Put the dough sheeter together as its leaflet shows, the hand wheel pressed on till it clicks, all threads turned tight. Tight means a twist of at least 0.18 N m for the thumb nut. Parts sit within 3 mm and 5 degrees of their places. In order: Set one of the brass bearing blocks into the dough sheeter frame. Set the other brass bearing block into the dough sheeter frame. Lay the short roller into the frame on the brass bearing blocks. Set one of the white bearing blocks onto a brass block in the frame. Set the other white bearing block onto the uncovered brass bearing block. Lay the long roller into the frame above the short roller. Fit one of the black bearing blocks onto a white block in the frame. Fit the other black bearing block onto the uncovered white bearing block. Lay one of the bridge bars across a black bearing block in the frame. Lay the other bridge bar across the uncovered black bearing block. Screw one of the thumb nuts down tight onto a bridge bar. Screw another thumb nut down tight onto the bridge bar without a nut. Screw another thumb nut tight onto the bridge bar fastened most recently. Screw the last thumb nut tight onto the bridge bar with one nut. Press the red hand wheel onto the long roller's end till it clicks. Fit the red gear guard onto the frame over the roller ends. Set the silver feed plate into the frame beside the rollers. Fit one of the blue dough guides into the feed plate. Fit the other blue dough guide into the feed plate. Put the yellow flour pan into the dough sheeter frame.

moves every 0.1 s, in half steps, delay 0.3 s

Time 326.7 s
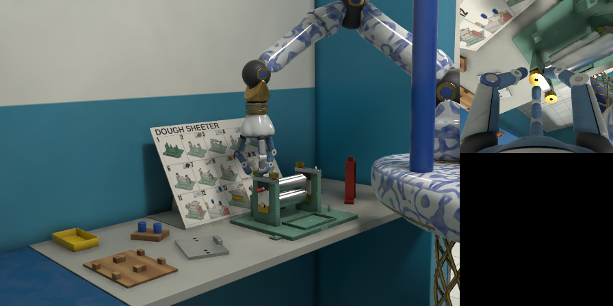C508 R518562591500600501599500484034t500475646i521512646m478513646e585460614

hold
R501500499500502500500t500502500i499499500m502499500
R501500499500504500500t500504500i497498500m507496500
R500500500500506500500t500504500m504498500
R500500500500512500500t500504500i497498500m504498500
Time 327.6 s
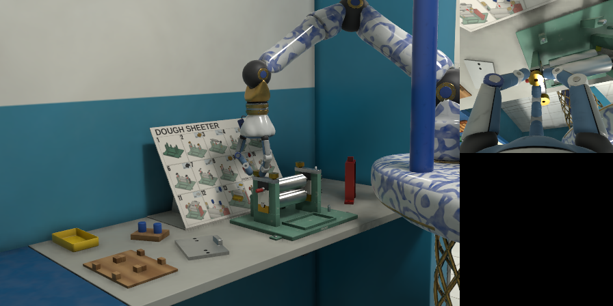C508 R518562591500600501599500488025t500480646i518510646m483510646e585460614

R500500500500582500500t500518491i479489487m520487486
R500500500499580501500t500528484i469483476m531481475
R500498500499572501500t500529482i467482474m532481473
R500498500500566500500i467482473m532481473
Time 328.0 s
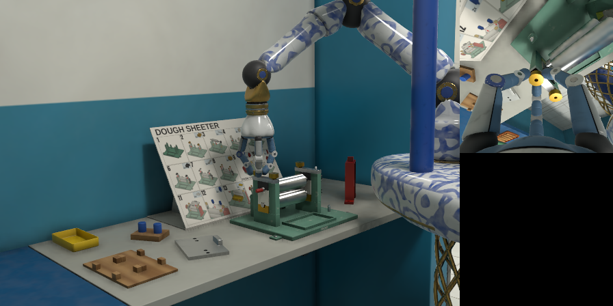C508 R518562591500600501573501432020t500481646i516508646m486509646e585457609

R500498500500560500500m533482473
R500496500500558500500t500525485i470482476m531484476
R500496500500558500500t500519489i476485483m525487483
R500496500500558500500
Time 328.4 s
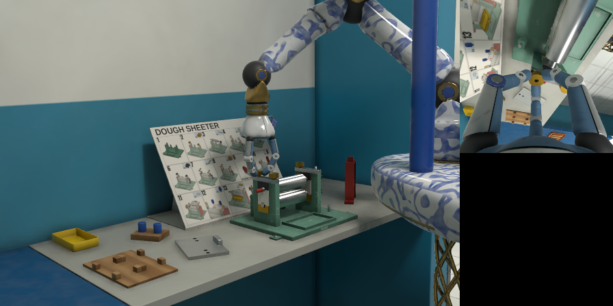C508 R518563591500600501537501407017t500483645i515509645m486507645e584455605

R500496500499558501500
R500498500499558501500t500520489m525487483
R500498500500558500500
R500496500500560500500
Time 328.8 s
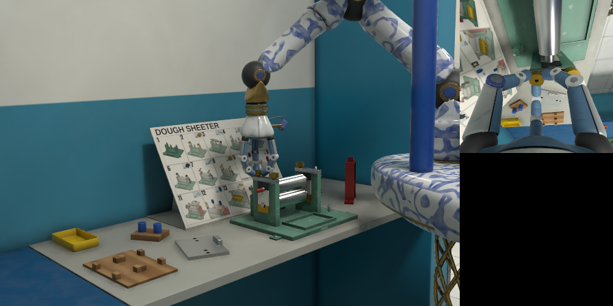C508 R517563591500600501496501400018t500482645i516509645m486508645e584454601

R500496500500560500500
R500498500499558501500
R500498500499558501500
R500498500500558500500t500522488i473484481m526486482
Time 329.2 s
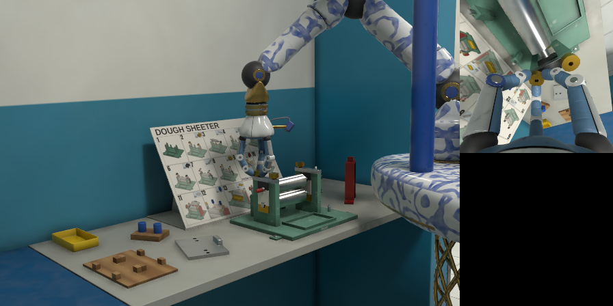C508 R517563591500600501450501413018t500482645i516509646m486508645e584453598

R500498500500558500500t500521489i474485482m525487483
R500496500500558500500t500520489i475485482
R500496500500558500500t500523487i472483479m528485480
R500498500500558500500t500522488i473484480m527486481
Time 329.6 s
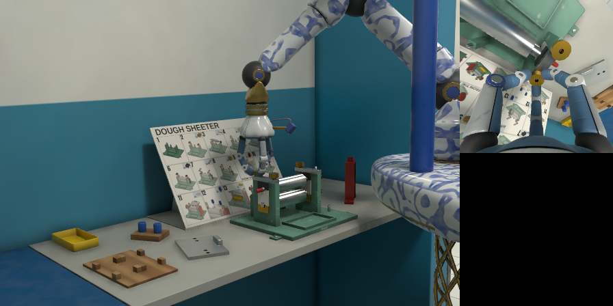C508 R518563591500600501423500436018t500482645i516508645m486508645e583452595

R500498500500560503500i473484481m526486482
R500498500500558503500t500521489i474485482m525487483
R500498500500558500500t500523487i472484479m527486480
R500498500500558500500t500526484i469482475m530484476
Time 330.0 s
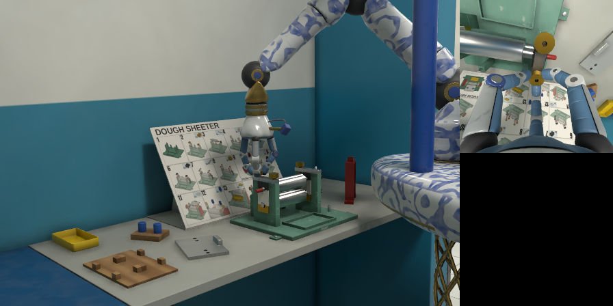C508 R518563591500600501404500474018t500482645i516508645m486508645e583451591

R500498500499560501500t500529482i466480471m533482472
R500498500499560501500m533482473
R500498500500558500500
R500496500500558500500t500528482m533483473
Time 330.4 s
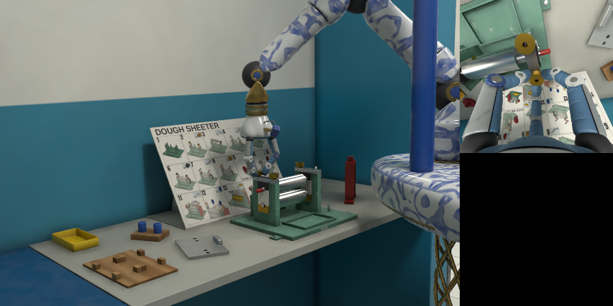C508 R518563591500600501401500516018t500482645i516508645m487508645e583451588

R500496500500558500500
R500498500500558500500
R500498500500558503500
R499496501500558503500
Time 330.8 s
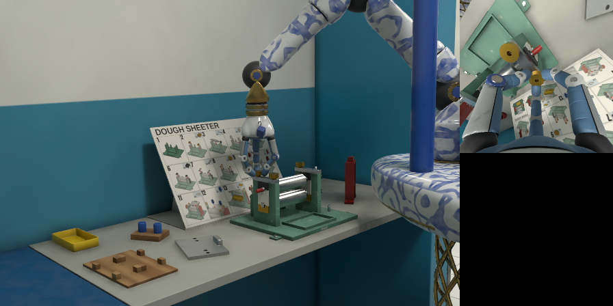C508 R518563591500600501416500555017t500483645i516508645m487508645e582451585

R499496501500560500500
R499498501500560500500
R499498501500560500500
R499496501501558501500i464484472m530480474
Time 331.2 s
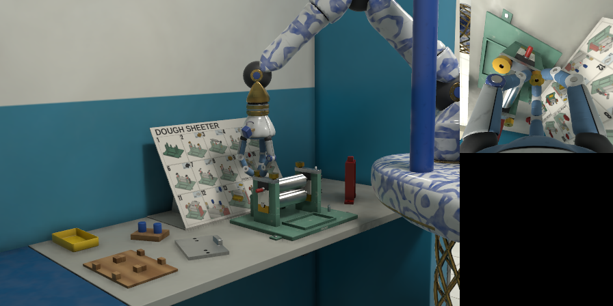C508 R518563591500600501446499584017t500483645i517507645m487508645e582451581

R500496503500558500500i463486472m529477474e498500476
R501496501499558501500
R501496501500560503500i462490472m527474473
R501496501501560501500t501527484i462493473m526471474
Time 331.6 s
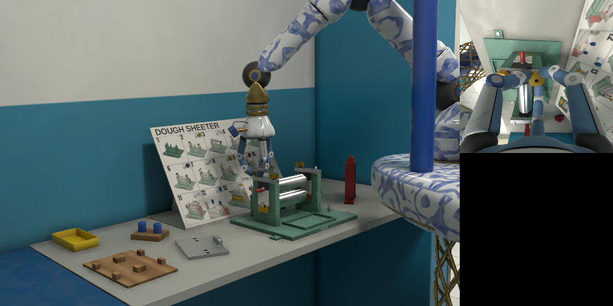C508 R518563591500600501485499599017t500483645i517502645m490513645e582451577

R500496503500558500500t501526484i461495473m524469474
R500496503500558500500t501526484i460496473
R501496504500560500500t501526484i460497473m523468473
R503496503500558500500t501526484i460498473m522467473
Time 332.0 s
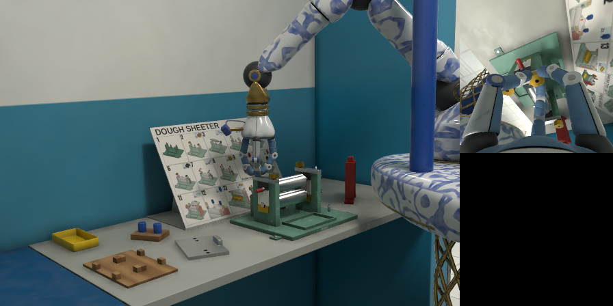C508 R518563591500600501528499596017t500484645i518500644m492515645e581451574

R503496503500544500500t501525485i460500474m521466474
R501498501500496500500t501525484i460501474m521465473
Rt501525484i459502474m520464473
Rt501525485m520463473
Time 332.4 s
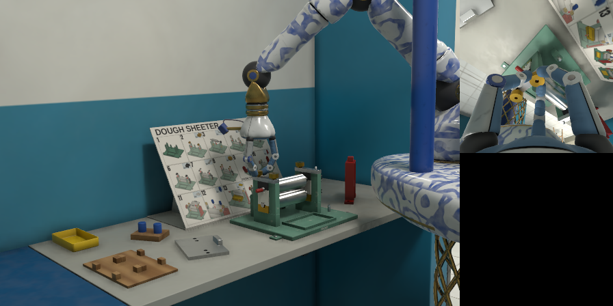C508 R518563591500600501563500578017t500484645i517499644m492515645e581452571

Rt502525484i460502474m521463472
Rt502525485
Rt501522487i463499476m523467474
Rt501510495i483501493m510484492
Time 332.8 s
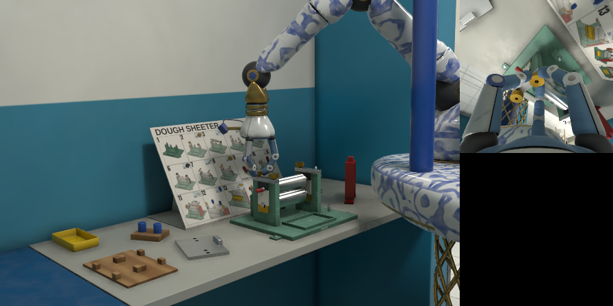C508 R518563591500600500557500582017t500484645i517501644m490514645e581452572

Rt500499500i500500501m500500501
Rt500499500i501501500m499500500
Rt500499500i501502500m498500500
Rt500499499m497500499
Rt500497500i501503500m496501500
Ri501503500m496501500
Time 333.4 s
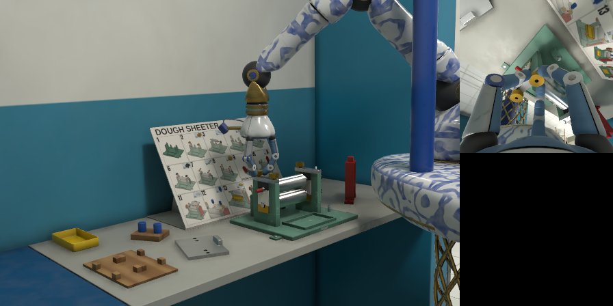C508 R518563591500600500558500582022t500481645i520500645m489515646e581452572

Rt500498500i501503499m498501500
Rt500501500
hold
Rt500501500i500499500
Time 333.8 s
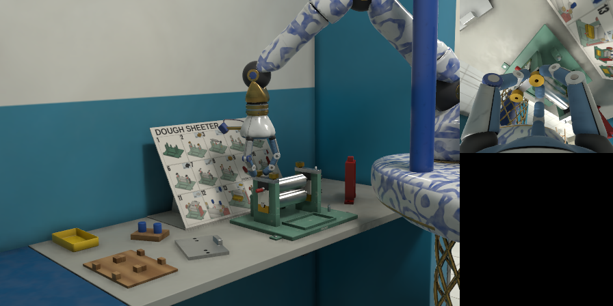C508 R518563591500600501558500581027t500479645i521503645m485516645e581452572

Rt500498501i501504502m496499501
Rt500497501i500506502m495498501
Rt500496501i500507502m494497501
hold
hold
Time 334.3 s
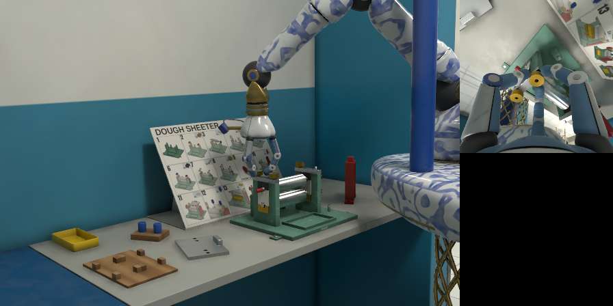C508 R518563591500600501558500581030t500478646i521508646m482515646e581452572

R510474510500486500500t500498500i501502500m498500500
R521452524500470500500
R538456549500442497500
R551478568501416496500
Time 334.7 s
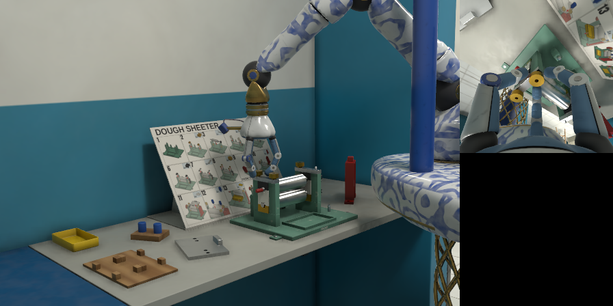C508 R518561591500600501555500583033t500475646i521512647m479513646e582451572

R556490578500402494500
R558490578500398494500
R558488580501398496500
R557490579504398496500
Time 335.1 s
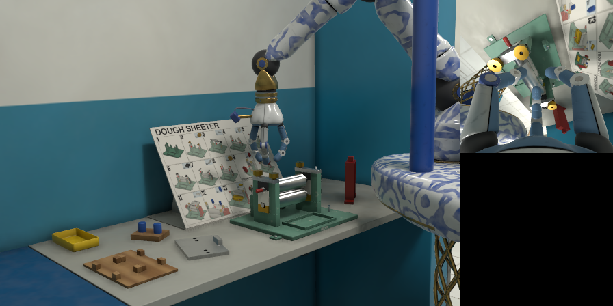C508 R528555604501600501505499600035t500474646i522513646m478513646e590445581

R554494582504398496500
R551498585504398496500
R547506589504398496500
R541514595504400499500
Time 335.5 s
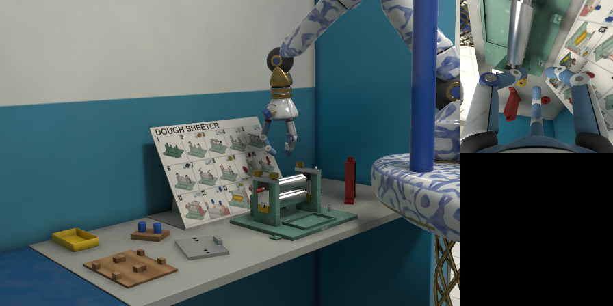C508 R540553620502600504437498578035t500474646i522513646m478513646e597441591

R534526602504400499500
R529534607506398500500
R522542612506398500500
R518548616504398501500e510542589
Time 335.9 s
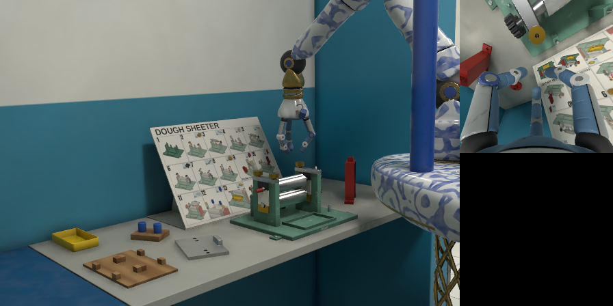C508 R549556640500600507401498517035t500474646i522513646m478513646e602442602

R518552619504400501500
R512554619504402504500
R491558612504414504500
R464566602503432503500
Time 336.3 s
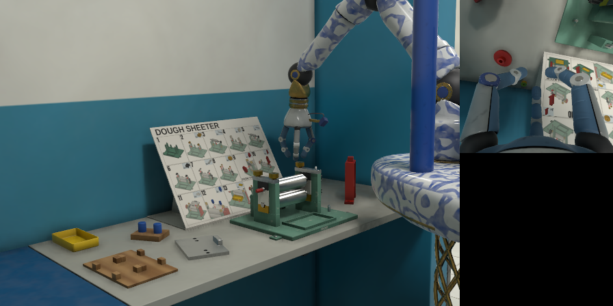C508 R553566664494600506416498447035t500474646i522513646m478513646e604450621

R430574580501460501500
R411574558501484501500
R417558539
R436542524
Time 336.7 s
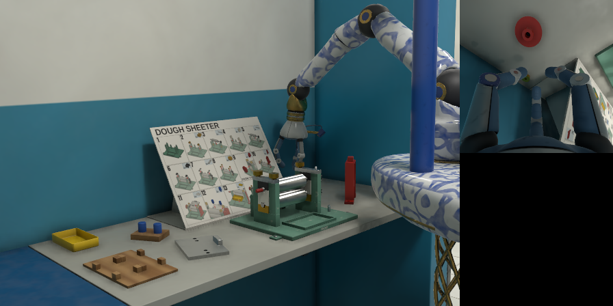C508 R546579685490599502450497413035t500474646i522513646m478513646e604470640

R463522511
hold
R496500499
hold
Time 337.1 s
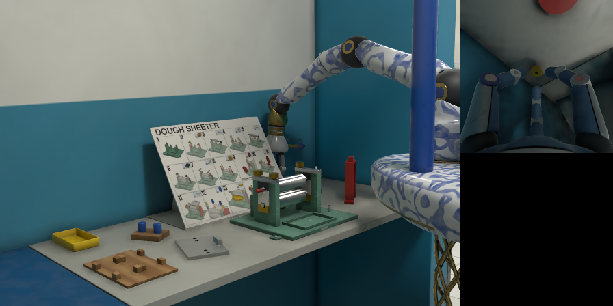C508 R534589691490599503452497412035t500474646i522513646m478513646e594487643

hold
hold
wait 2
R499498499
hold
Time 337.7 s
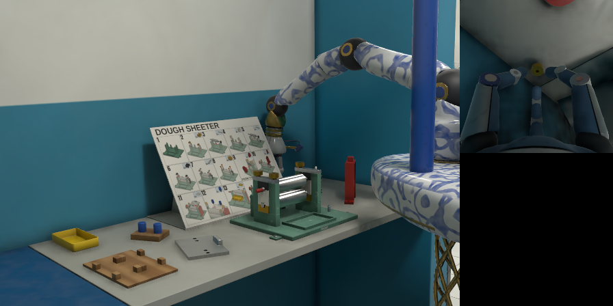C508 R533589691489599503452498413035t500474646i522513646m478513646e594487643

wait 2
R499518499
R497534497
R497538497
R499528499
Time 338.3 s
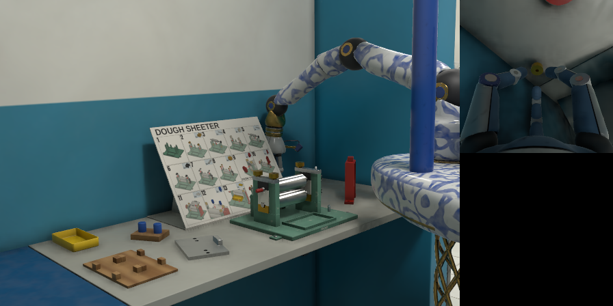C508 R533589691489599503452498413035t500474646i522513646m478513646e594487643

R500516500
hold
hold
hold
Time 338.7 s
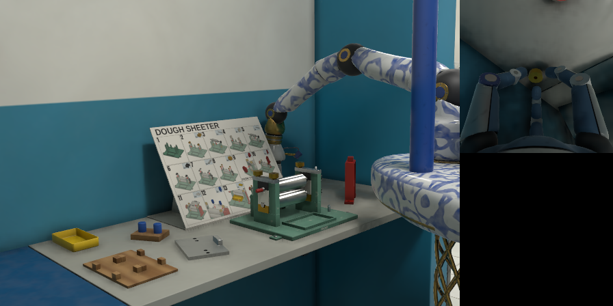C508 R532596690489599503452498413035t500474646i522513646m478513646e592491643

Rt500504500i496498500m504497500
Rt500510500m508495500
Ri496498500
Rt500504500i496498500m504498500
Rt500499500i496498500m499500500
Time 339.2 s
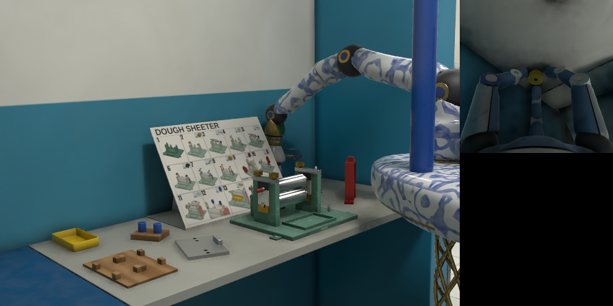C508 R532596690489599503452498413029t500478646i520511647m481511646e592491643

Ri496497500
Rt500512495i487493493m514491492
Rt500522489i478487485m526485484
Rt500520490i480488487m524486486
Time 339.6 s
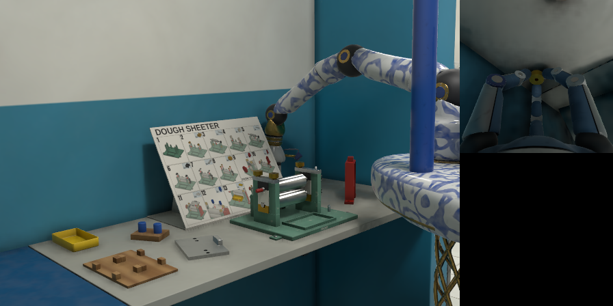C508 R532596690489599503452498413023t500480647i516509647m482510647e592491643

Rt500522488i479486485m525485484
Rt500521489i479487486m523485485
Rt500520489i480487486m522485485
Ri481488487m520485486
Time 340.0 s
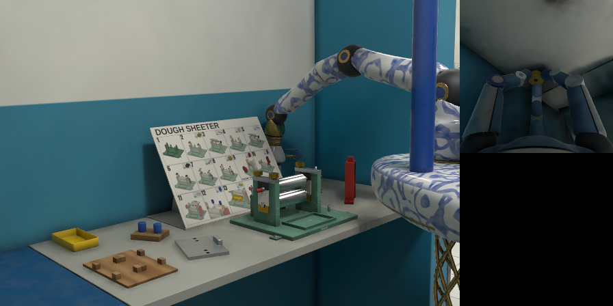C508 R532596690489599503452498413018t500483646i515509645m486510646e592492643

hold
R506480497
R513450493
R534424483t500519490i482488488m520484487
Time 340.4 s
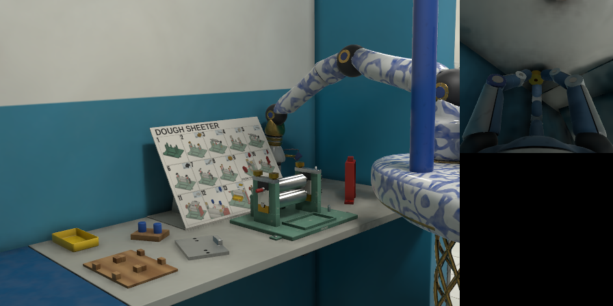C508 R532596690489599503452498413018t500483646i515509645m486509646e592492643

R562412466t500521489i480487486m521483485
R580410450500496500500t500523487i477485483m524482482
R582412435500488500500t500525485i475483481m527480479
R567420418500472500500t500526484i474483480m528480478
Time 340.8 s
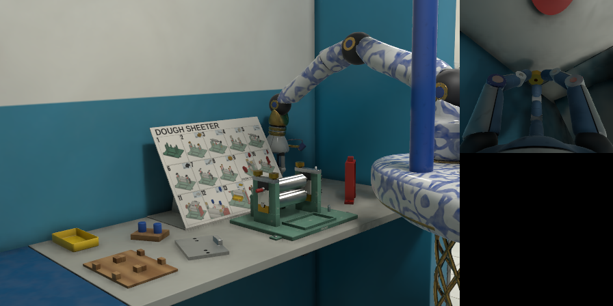C508 R539583687489599504451498413018t500483646i514509645m485509646e599476641

R549430399499450499500
R533436387497434497500i475482480m528479478
R525440381497426497500
R521446377499424499500
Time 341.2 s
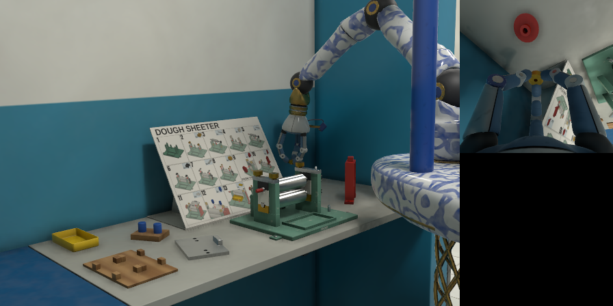C508 R554565667487599502475499403018t500483646i514509645m485509646e613454631

R518454374499424499500e531452443
R514466370497426497500
R509480366497426497500
R506492366499428499500t500527484i474481480m528478477
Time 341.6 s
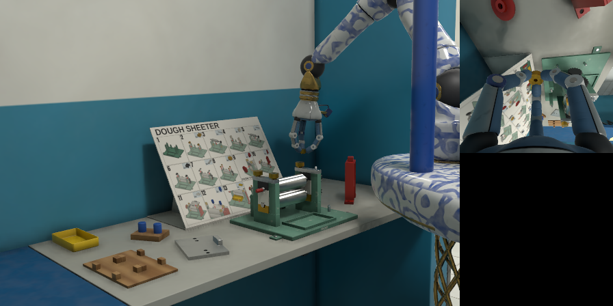C508 R558555645489599497521499402018t500483646i514508645m485509646e622443619

R505500367499432499500
R502512390497444500500
R501530428496464499500
R500534466497482500500i475482481m527478478
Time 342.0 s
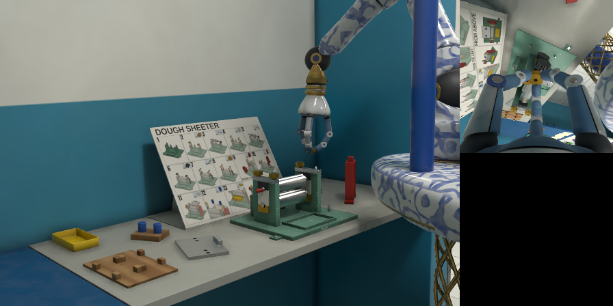C508 R559553618493599492565499424018t500483646i514508645m485508646e624437610

R499520487
hold
Rt500521488i482485487m521481484
Rt500519490i485486490m518483487
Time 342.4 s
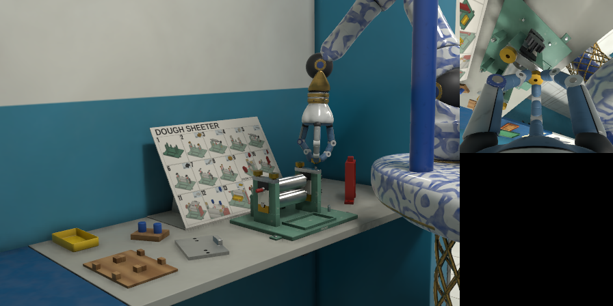C508 R560558608495599490577498436018t500483646i514508645m485508646e620438611

hold
Rt500522488i484486489m519483486
hold
hold
hold
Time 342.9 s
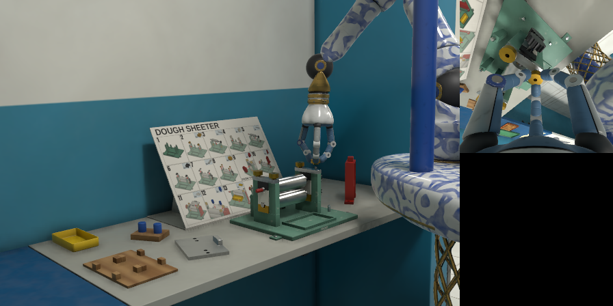C508 R559558608495599490577498436018t500482646i515508645m485508646e620438611

R500500500
R501504499
R501506499
R501508499t500523487i484486489m519482486
R500508500
R500508500
R500508500
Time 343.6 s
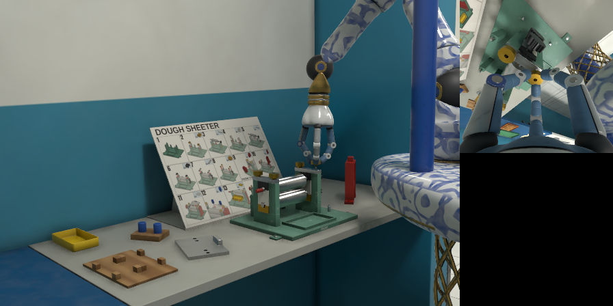C508 R560559608495599490577498436018t500482646i515508645m485508646e620439612

R500498500t500526485i481484487m522480483
hold
hold
hold
